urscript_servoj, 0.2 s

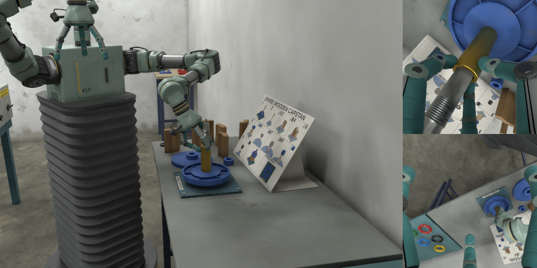R joints 129 36 -79 106 -104 142 116, 351 -157 486, 0 0 -100, 0 100 0, 142, tips 0 -82 147, 71 41 147, -71 41 147. L joints 94 28 -107 108 98 -111 158, 551 183 144, 39 32 -86, -67 -55 -51, 32, tips 0 21 144, 21 -15 148, -21 -13 147. Torso joints 385. Base. Camera 1492 -688 599, -70 64 -30, 67 74 0
servoj([2.2477, 0.6199, -1.3868, 1.8460, -1.8117, 2.4800, 2.0173]) # right
rq_move(0) # right
set_thumb([0.000, -0.082, 0.147]) # right
set_index([0.071, 0.041, 0.147]) # right
set_middle([-0.071, 0.041, 0.147]) # right
servoj([1.6399, 0.4945, -1.8591, 1.8872, 1.7152, -1.9338, 2.7597]) # left
rq_move(198) # left
set_thumb([0.000, 0.021, 0.144]) # left
set_index([0.021, -0.015, 0.148]) # left
set_middle([-0.021, -0.013, 0.147]) # left
set_torso([0.385])
set_base([0.000, 0.000, 0.0000])

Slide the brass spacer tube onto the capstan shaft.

servoj([2.2478, 0.6205, -1.3858, 1.8476, -1.8112, 2.4800, 2.0185]) # right
servoj([1.6406, 0.4907, -1.8671, 1.8960, 1.7072, -1.9416, 2.7763]) # left
rq_move(224) # left
set_thumb([0.000, 0.016, 0.143]) # left
set_index([0.010, -0.008, 0.142]) # left
set_middle([-0.009, -0.007, 0.141]) # left
